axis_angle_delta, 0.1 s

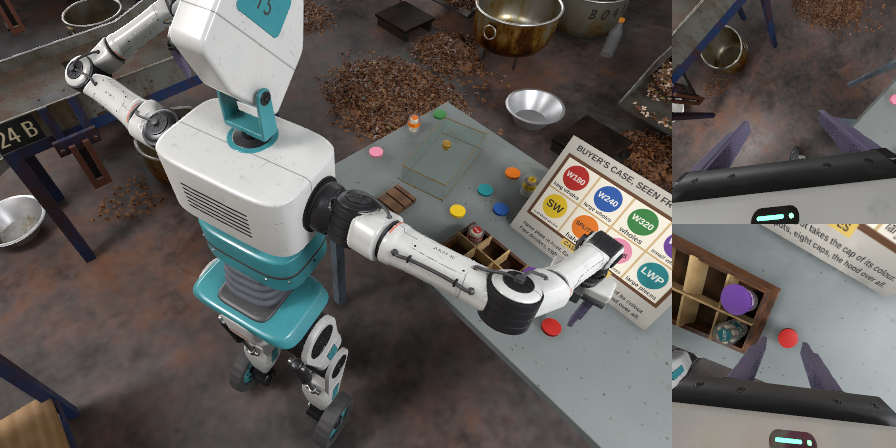R 286 -662 72, 0 1 -100, -6 -100 -1, 64. L 366 424 321, 26 15 -95, 50 -87 0, 128. Base. Camera -435 -537 1109, 51 35 -78, 53 -84 -3

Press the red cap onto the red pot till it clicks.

right position: -0.2 -0.5 -2.5; rotation: -0.99 -0.08 -0.12 0.4
left position: 0.0 0.0 0.0
base: 0.0 0.0 0.0
